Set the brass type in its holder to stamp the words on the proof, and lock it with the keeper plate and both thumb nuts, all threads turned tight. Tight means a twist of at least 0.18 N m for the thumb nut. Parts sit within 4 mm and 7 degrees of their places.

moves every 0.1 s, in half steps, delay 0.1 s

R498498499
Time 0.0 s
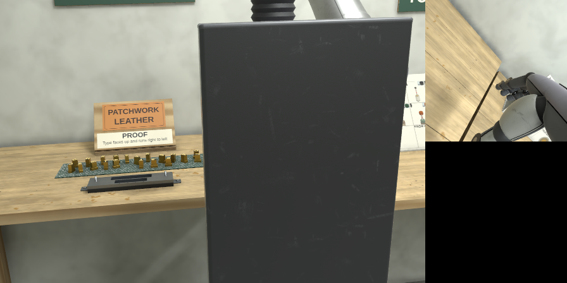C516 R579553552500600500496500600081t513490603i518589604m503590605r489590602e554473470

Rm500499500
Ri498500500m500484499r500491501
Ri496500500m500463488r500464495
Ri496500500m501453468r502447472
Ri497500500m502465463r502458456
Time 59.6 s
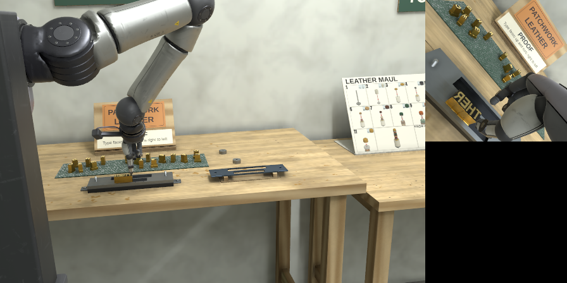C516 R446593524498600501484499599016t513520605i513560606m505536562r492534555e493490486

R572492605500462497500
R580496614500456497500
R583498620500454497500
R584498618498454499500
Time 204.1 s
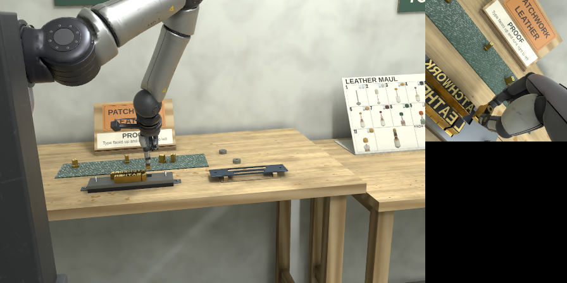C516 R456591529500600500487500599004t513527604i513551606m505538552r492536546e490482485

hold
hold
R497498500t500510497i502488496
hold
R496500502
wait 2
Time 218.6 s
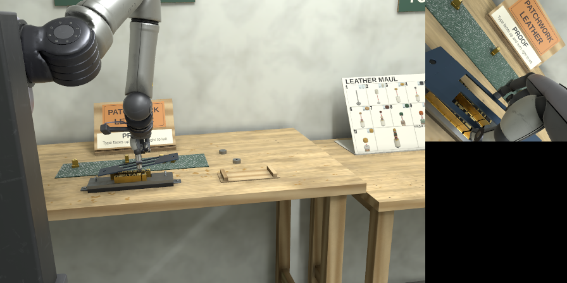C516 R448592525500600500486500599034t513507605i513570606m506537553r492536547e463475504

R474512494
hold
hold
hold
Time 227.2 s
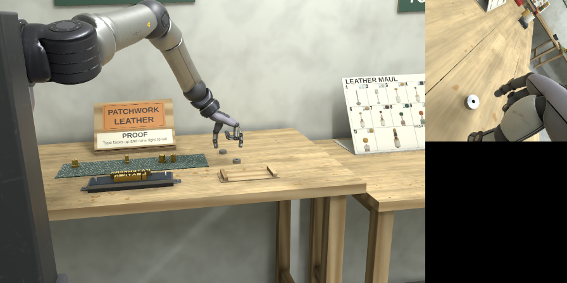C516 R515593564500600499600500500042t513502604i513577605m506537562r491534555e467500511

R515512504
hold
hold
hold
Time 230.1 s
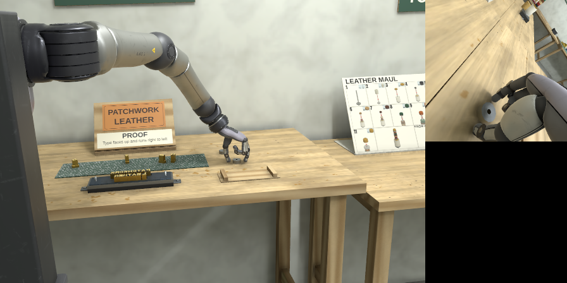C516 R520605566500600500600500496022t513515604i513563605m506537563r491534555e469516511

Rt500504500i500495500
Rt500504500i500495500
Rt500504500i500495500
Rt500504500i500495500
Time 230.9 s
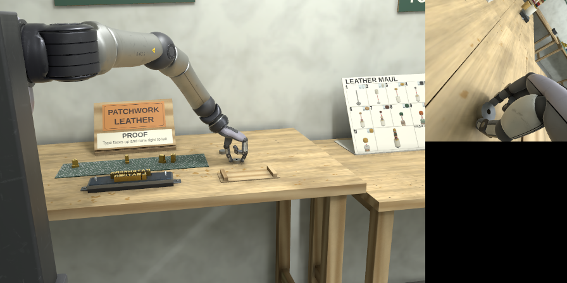C516 R520605566500600500600500496013t513521604i513555605m506537562r491534555e469516511

Rt501515496i502487496m500500497r500500498
Rr500500498
Rm500500497r500500498
Rr500500498
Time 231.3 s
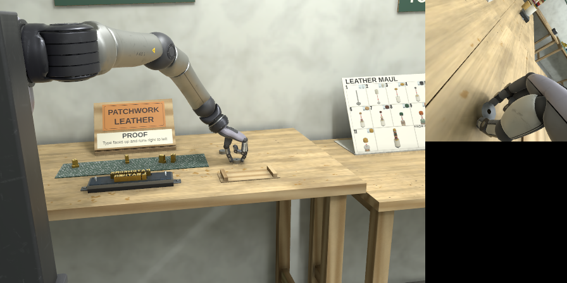C516 R520605566500600500600500496011t513522604i513555605m506537558r491534552e469516511

hold
Rm500500497r500501498
R500486497
R500470497
R500454497m500501498r500501498
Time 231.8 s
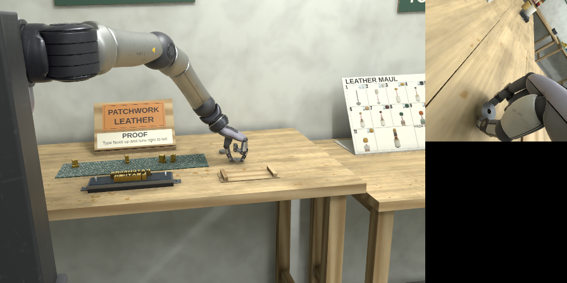C516 R520604566500600500600500496011t513522604i513555605m506537554r491535549e469516511

R498448499
R497446497e500452500
R497446497e500452497
R483452489500496500500e494438495
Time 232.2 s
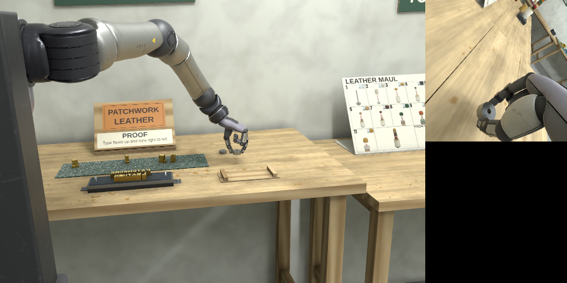C516 R520597566500600500600500496012t513522604i513555605m506538553r491536548e470509511

R465460474500490500500e487426497
R434474454500476500500e462406500
R409484434500462500500e429398504
R408492430500456500500e410414509
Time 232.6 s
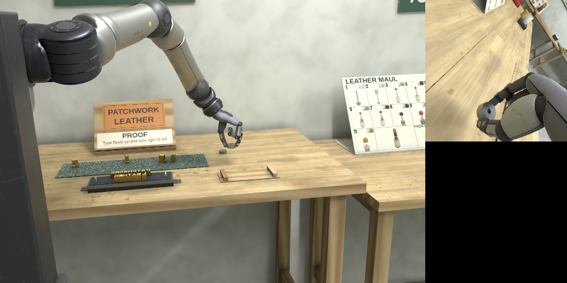C516 R514591562500600500600500504012t513522604i513555605m506538553r491536547e467497511

R423494437500458500500e409440511
R441496452500462500500e410468512
R452498461500464500500e394496519
R456500456496468502500e438486506
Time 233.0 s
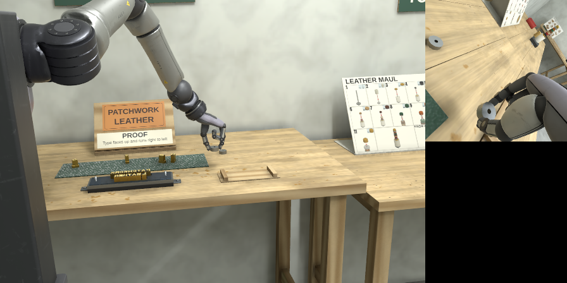C516 R502590553501600501596499527012t513522604i513555605m506538553r491536547e453486512

R450502451493464502500e530458476
R439500445496448502500e621438441
R428498449500430503500e647444424
R417496450503412503500
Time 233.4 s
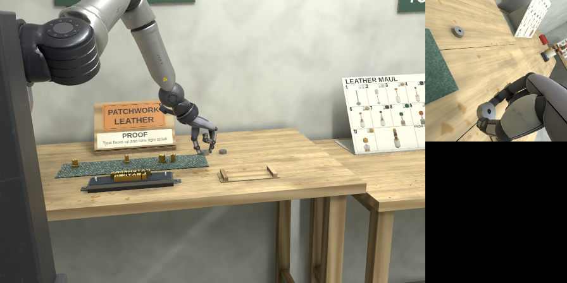C516 R494591544501600498588500548012t513522604i513555605m506538553r491536547e452481510

R410494452504404501500
R410496449504398501500
R416496452503398503500
R424498451500396503500
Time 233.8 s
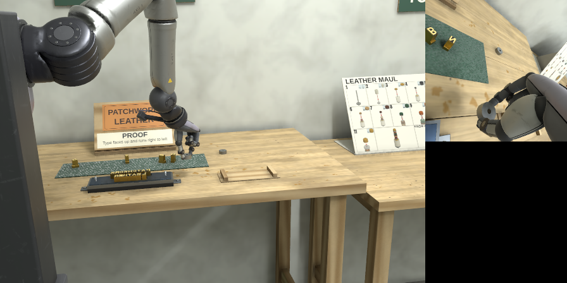C516 R481591537501600500552500585012t513522604i513555605m506538553r491536547e472475498

R431498451502398501500
R442500458500412500500
R453500466500428500500
R470500480500454500500
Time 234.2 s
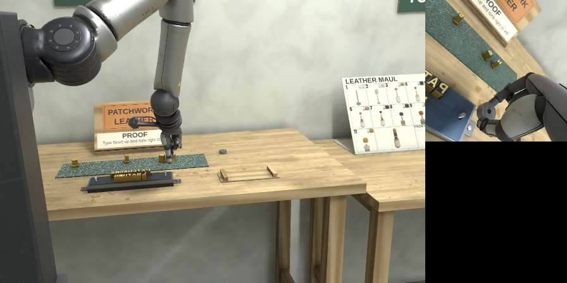C516 R471591529500600500502500600012t513522604i513555605m506538553r491536547e484476488

Rt502513497r500500499
hold
R497500497
hold
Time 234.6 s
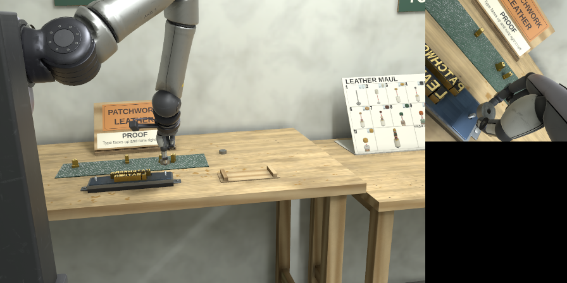C516 R468591528500600500487500599012t514522604i513555605m506538553r491536547e487477485

hold
R498510499
R500520500501500498500
R499526502
R499524502
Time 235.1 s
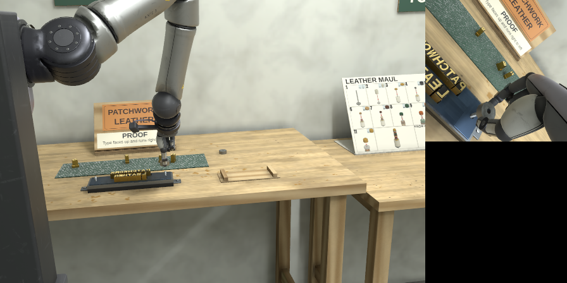C516 R468592527500600500487500599012t514522604i513555605m506538553r491536547e487478485

R497518500
R498514499
R497510500
R497508500
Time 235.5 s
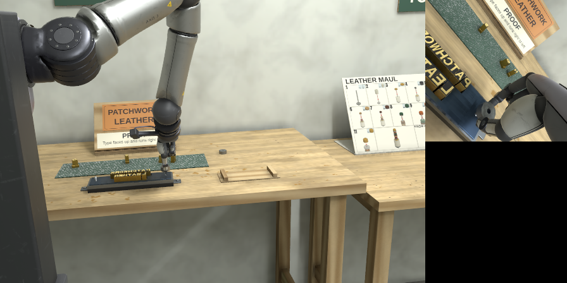C516 R468596528500600501487499599012t514522604i513555605m506538553r491536547e488482487

R497508500500504500500
R498508499500512500500
R498508499500528500500
R498506499500544500500e481506526
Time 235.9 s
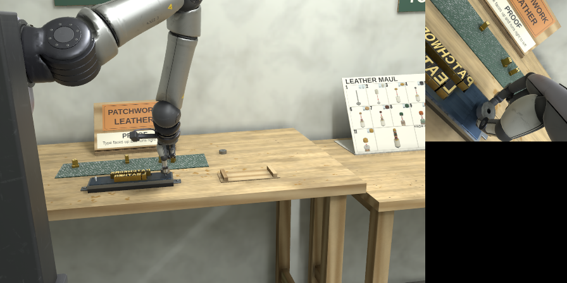C516 R468597528500600501489499599012t514522604i513555605m506538553r491536547e488483488

R498504499500568500500
R498502499500584500500
R500500497500568500500
R500500497500542497500
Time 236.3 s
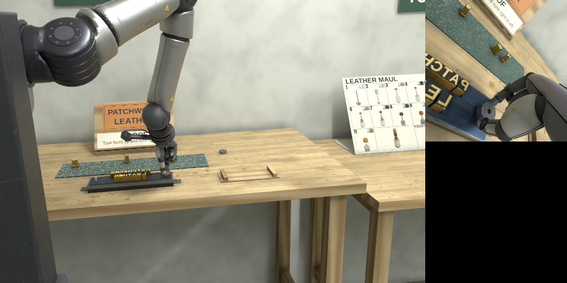C516 R468598528500600501520499598012t514522604i513555605m506538553r491536547e484484494

R500500497
hold
hold
hold
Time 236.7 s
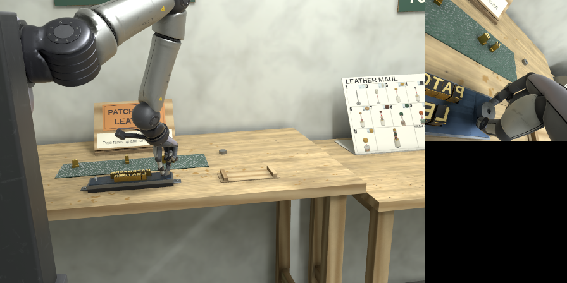C516 R468598528501600501538499593012t514522604i513555605m506538553r491536547e481484497

R498500499500522500500t501516496i502484495
R498500499502548501500t501516495
R498500499502584501500
R498500499500610500500e469518534
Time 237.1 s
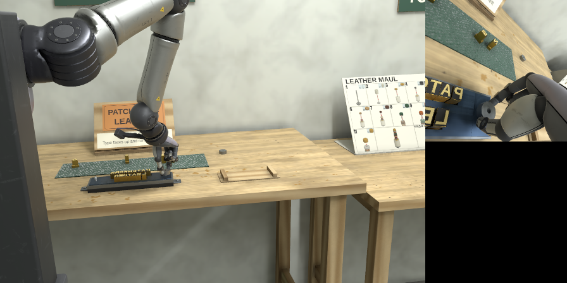C516 R468598528501600501546499589012t514522604i514555605m506538553r491536547e480484498

R498500499500626500500
R498500499500632500500
R497500497500636500500
R497500497500636500500
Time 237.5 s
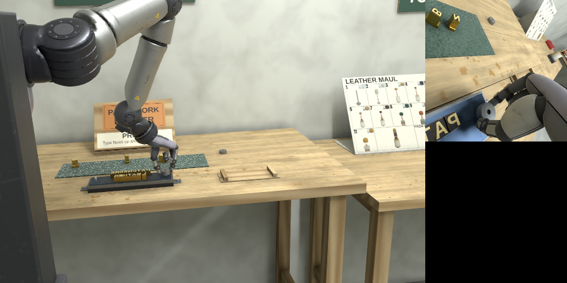C516 R468598528501600501590499544012t513521604i514554605m506538553r491536547e475488503

R497500497499636502500
R497500497499636502500
R497500497499636502500
R497500497500636500500
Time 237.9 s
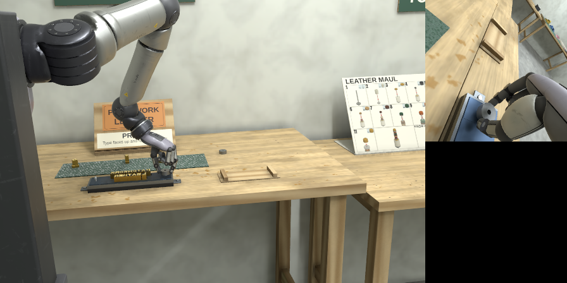C516 R468598527501600500595499470012t512521604i514554605m506538553r491536547e474493506

R496500499500636500500t503518495
R497500500500636500500
R497500500499636502500
R497500500500636500500
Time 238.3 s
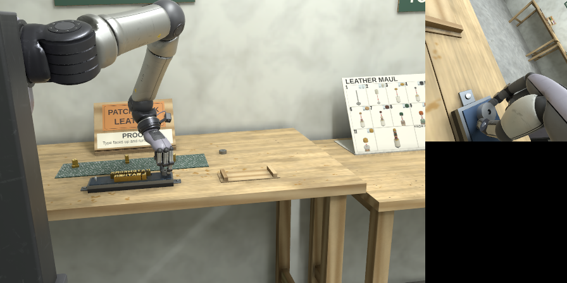C516 R468598527500600499549499413012t512521604i514554605m506538553r491536547e477499506

R497500500500636500500
R500500500500636500500
R500500500500636500500
R500500500500636500500
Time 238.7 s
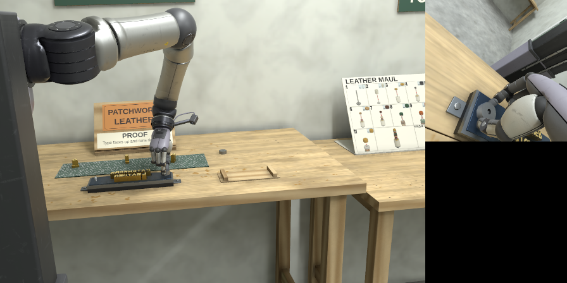C516 R467598527500600499476499403012t513522604i514554605m506538553r491536547e484504501

R500500500500636500500
R500500500500632500500e572518406
R500500500502616501500t504517495
R498500499502594501500
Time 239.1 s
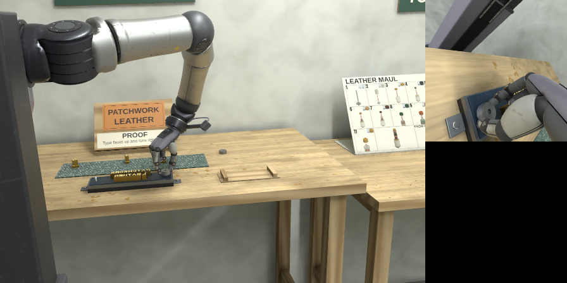C516 R467598528499600499416499446012t512522604i514555605m506538553r491536547e494506489

R498500499502562501500
hold
hold
hold
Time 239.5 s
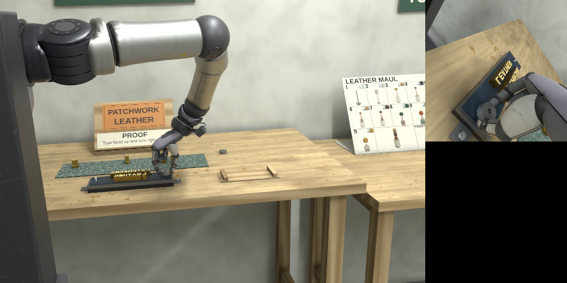C516 R468598528498600500401498485011t513522604i513555605m506538553r491536547e501508479

hold
hold
R501500496499488504500t501508498i500492498
R503500497497470510500t501500500i500499500
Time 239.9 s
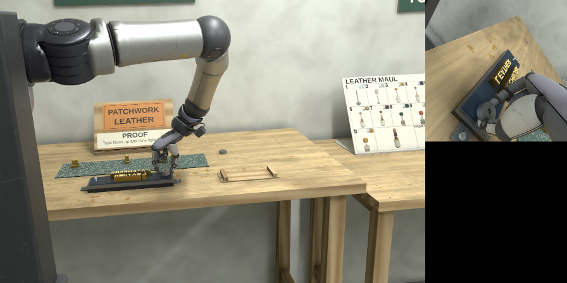C516 R468598528498600501401498486012t513522604i513555605m506538553r491536547e501508478

R503500497495434509500t500498500i500501500
R500500500496398507500t500497500i501502500
R497498503497372503500t500497500i501502500
R495498503499360502500t500498500
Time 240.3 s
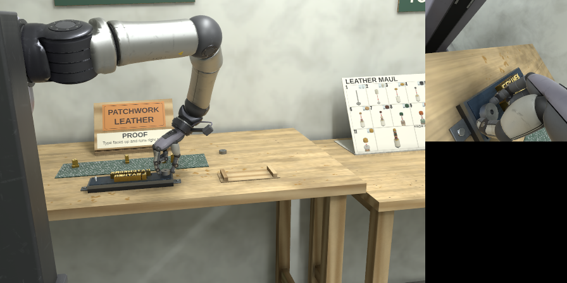C516 R468599527495600497413494451015t513520604i513558606m506538553r491536547e497508486

R496496502500356500500i500501500m500500501r500500501
R496496499500354500500m500499504r500499504
R497496500500354500500m500500505r500499504
R497498500498354499500m500500505r500499504
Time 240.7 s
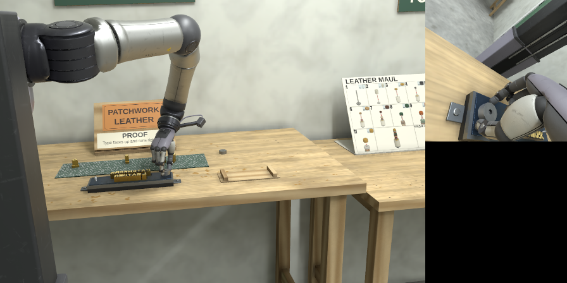C516 R468599527498600494475494403017t513519604i513559606m506537555r491535549e485507500

R497498500498354499500t499500500m500500505r500499504
R497498500500354500500i499501500r500499504
R498498499500356500500m500499503r500499503
R498498499500356500500
